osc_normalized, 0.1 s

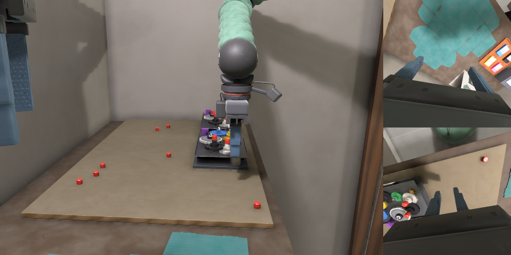R 341 -371 899, 0 0 -100, 42 91 0, 31. L 740 -13 1093, 0 0 -100, 0 100 0, 110. Base. Camera 693 297 1153, -33 -91 -26, -94 34 0

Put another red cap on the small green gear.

[0.011, 0.147, -0.023, 0.000, 0.000, 0.000, 0.44, -0.002, 0.001, 0.001, 0.000, 0.000, 0.000, -1.00, 0.000, 0.000, 0.000]
